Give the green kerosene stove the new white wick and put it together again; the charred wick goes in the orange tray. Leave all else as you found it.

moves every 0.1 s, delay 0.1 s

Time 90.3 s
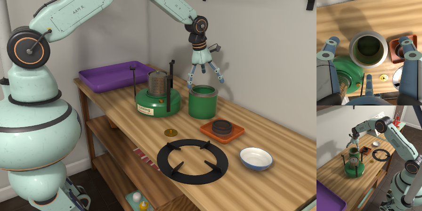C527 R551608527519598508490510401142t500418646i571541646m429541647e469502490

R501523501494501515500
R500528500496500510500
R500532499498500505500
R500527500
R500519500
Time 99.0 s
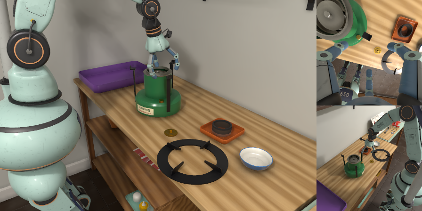C527 R503587503522597514539505408097t500439647i547527647m453527647e432465472

R506505447503494492500t500509500i490494500m510494500
R506506449503494493500t500509500i490494500m510494500
R506506449503493492500t500509500i489494500m511494500
R506506448503493492500t500511500i489494500m511494500
R507505446503494492500t500512500i489494500m511494500
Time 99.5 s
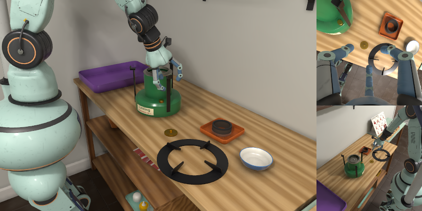C527 R507590475533591524550505413065t500452647i532518647m468518647e433464460

R507505446503494492500t500512500i489494500m511494500
R506506447504493492500t500513500i490494500m510494500
R506508447504493491500t500513500i495497500m505497500
R507511447503494491500t500513500i496497500m504498500
R506519451503494493500t500503499i496498499m504498499
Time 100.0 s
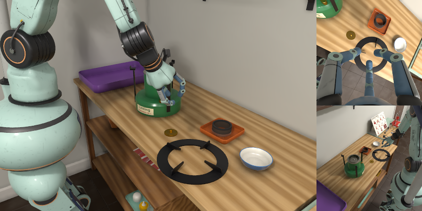C527 R510592449541584535559504420032t500469647i518511647m482510647e441468444

R505528455503495494500t500509496i486492493m514492493
R505538465502496495500t500502499i497499499m502498499
R503544476501497496500t500510497i491495495m509495495
R501543487t500514495i487492492m513492492
R500535495500500499500t500498502i506503503m494504503
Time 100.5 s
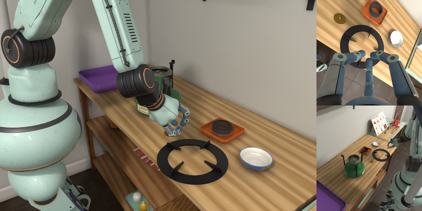C527 R514610425547576544568501426011t500482645i509506644m491505644e455484423

R500521499t500495504
R500508500
hold
hold
R500515500500499500500i501501500
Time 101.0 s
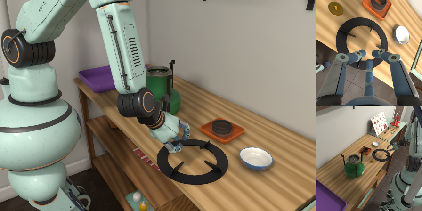C527 R514620424548575545568500426018t500482647i515508647m485509647e460492418

R501530499500498500500
R502539498500497500500
R502541498500496500500
R501535499
R500526499499499500500t500506500i496497500m504497500
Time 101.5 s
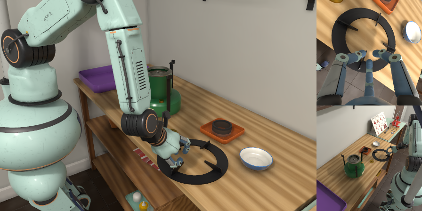C527 R514635423546575547571501430020t500482647i515509647m485509647e467505413

R500521499
R500518500500500500500t500506500i496497500m505497500
R500512500t500504500i495498500m505497500
R500506500t500500499i495498500m503498501
R501506501i495498500m501497501
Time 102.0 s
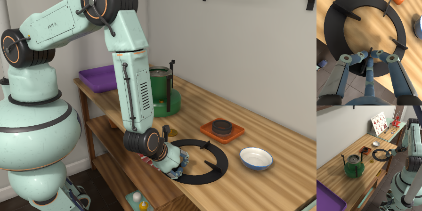C527 R514646423545576547572500431006t500487648i511506647m494506645e471515410

R501506501i495497500m501497501
Rt500501500i495498499m498498501
Rt500512494i484492489m508492493
Rt500523487i471485476m520485481
Rt500529480i464481465m527481470
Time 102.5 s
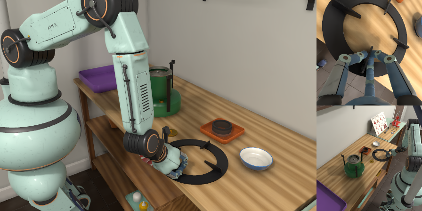C527 R514647422545576547572500431001t500488646i510503648m500503644e471515410

Rt500528481i464482467m526482472
Rm526482473
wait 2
R500496501500500494500
R500490502499500489500
R500483501499500489500
R499480499499500492500
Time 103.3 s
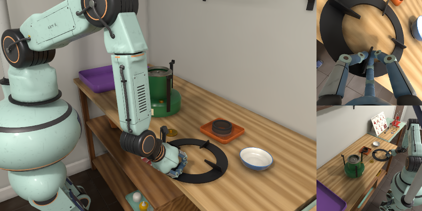C527 R515645423551573546572494431000t500489646i509503647m500503644e471515410

R499481499500500495500
R499483500
R500489500
hold
R500499500
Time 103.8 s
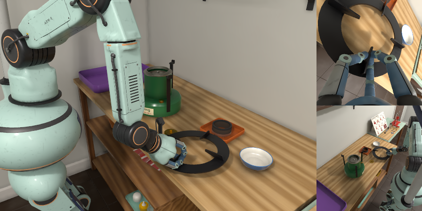C527 R515636423556569545571487431000t500489646i509503647m500503644e468508411

hold
R500496500
R500482500
R499465500501500499500
R499453500
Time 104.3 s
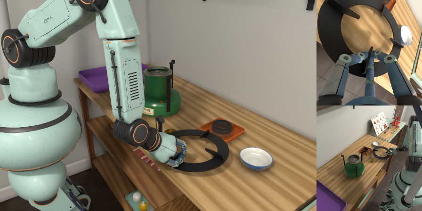C527 R515633423556569545571487431000t500489646i509503647m500503644e466505412

R500448500m526482472
R500446503501499500500
R499447507501498500500
R498449515501496499500
R497452523502494499500
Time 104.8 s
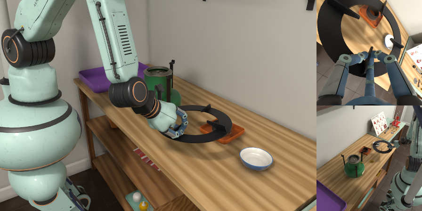C527 R514606424556569545572487431000t500489646i509503647m500503644e453483421

R496460533502491500500
R496468541501490500500
R495478547501489500500
R494485551501487500500
R494491551502487499500
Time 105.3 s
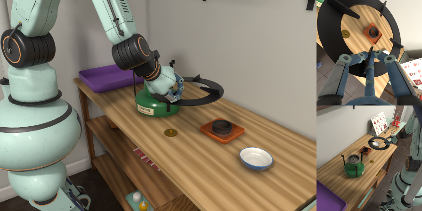C527 R512586444548569554581488443000t500489646i509503647m500503644e442470437

R495495552502487499500
R494496553502487500500m526481472
R494496553501487500500
R494496553501487500500
R494496553502487500500
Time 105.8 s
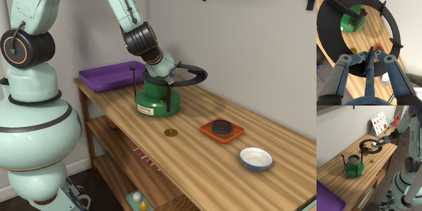C527 R508583473533569564593488464000t500489646i509503647m500503644e441468449

R494496553502487500500
R495496552502488500500
R494496553502487500500
R494496553502487499500
R495497553502488500500
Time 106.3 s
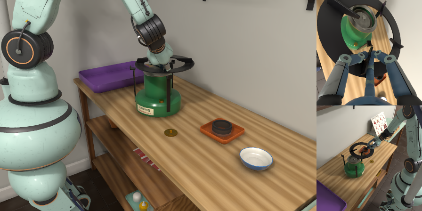C527 R504582499519569570598489485000t500489646i509503647m500503644e442468460

R495500549501489500500
R496510534501492500500
R498518518502495500500
R501514506
hold
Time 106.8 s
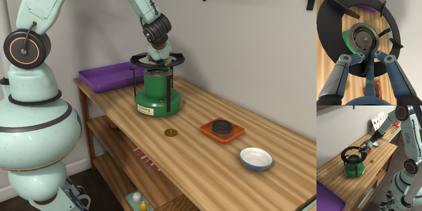C527 R501585524504569573599489505000t500489646i509503647m500503644e447472469

hold
hold
R500508501
R500516501501500501500t500527482
R500516501
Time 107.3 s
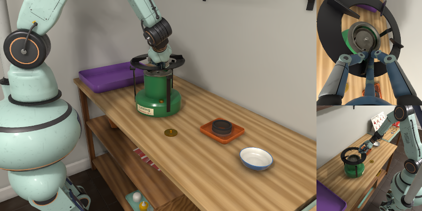C527 R501588524504568573599489505000t500489646i509503647m500503644e449474469

R500512500
R499511499
R499510499
R500506500
hold
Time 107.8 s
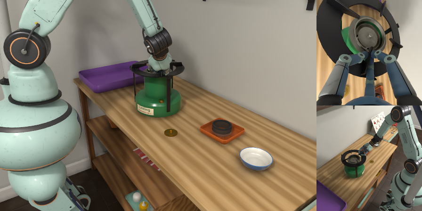C527 R501595524504568573599489505000t500489646i509503647m500503644e454478470

hold
R500501500t500514492i480489486m514489488
R500499500t500499500i499500500m500499500
R500498500t500498500i502501500m498501500
R500497500t500496500i503502500m496502500
R500496500t500493500i506504499m489505500
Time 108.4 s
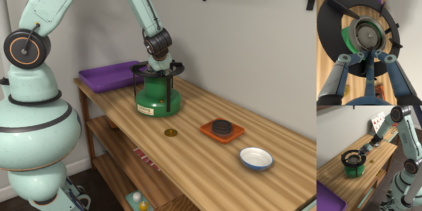C527 R501595524504568573599489505004t500487646i512504648m499504645e454478470

R500496500500500500500t500491500i505504499m485506501
Rt500496500m487504502
Rt500500501m490503503
Rt500502500m491502503
Rm490502503
